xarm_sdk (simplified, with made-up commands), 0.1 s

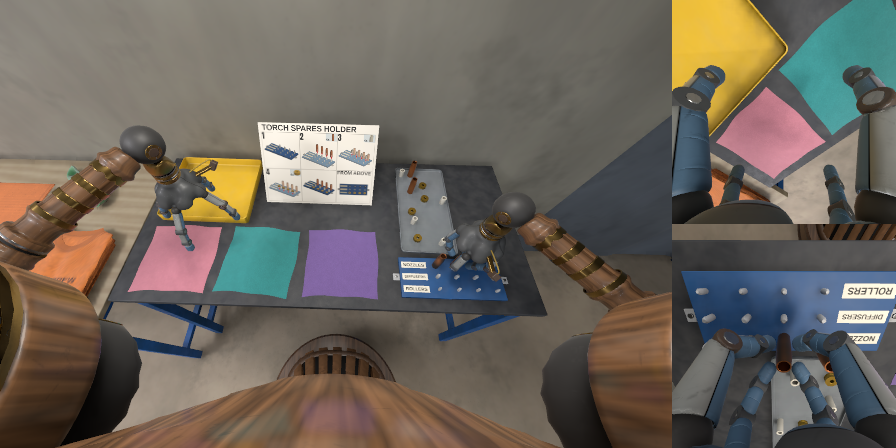R 446 -390 79, 0 0 -100, 71 71 0, 40, tips 0 -30 179, 29 0 179, 0 30 179, -30 0 179. L 528 441 168, 0 0 -100, 0 -100 0, 195, tips 0 110 179, 110 0 179, 0 -110 179, -110 0 179. Base. Camera 103 2 848, 51 2 -86, 3 -100 0
right.set_servo_cartesian([446.3, -390.0, 78.7, 179.8, 0.2, 135.1])
right.set_gripper_position(174)
right.move_thumb(0.0, -29.5, 178.5)
right.move_index(29.2, 0.3, 178.9)
right.move_middle(0.0, 30.1, 178.9)
right.move_ring(-29.9, 0.1, 178.7)
left.set_servo_cartesian([528.1, 441.3, 168.0, -180.0, 0.1, 0.0])
left.set_gripper_position(850)
left.move_thumb(0.0, 109.8, 178.8)
left.move_index(109.8, 0.0, 178.8)
left.move_middle(0.0, -109.8, 178.8)
left.move_ring(-109.8, 0.0, 178.8)
base.move(0.0, 0.0, 0.0)

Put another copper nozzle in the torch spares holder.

right.set_servo_cartesian([446.9, -390.0, 102.3, 179.9, 0.1, 135.1])
right.set_gripper_position(172)
right.move_thumb(0.0, -29.6, 178.5)
right.move_index(29.1, 0.3, 178.7)
right.move_middle(0.0, 29.4, 178.9)
right.move_ring(-30.3, 0.1, 179.0)
left.set_servo_cartesian([527.9, 441.5, 168.1, -180.0, 0.0, 0.0])
base.move(-0.1, -0.1, 0.0)
